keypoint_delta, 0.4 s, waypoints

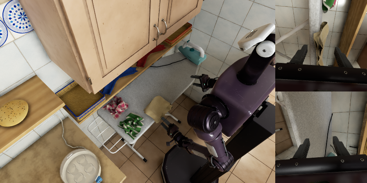R 403 1134 912, -64 49 59, -36 -87 34, 60. L 161 1249 630, -62 3 78, -2 -100 3, 70. Base. Camera 2140, -1 81 58, 100 2 0

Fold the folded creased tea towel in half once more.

R500500500 L503507506498499498498499498 B500500500
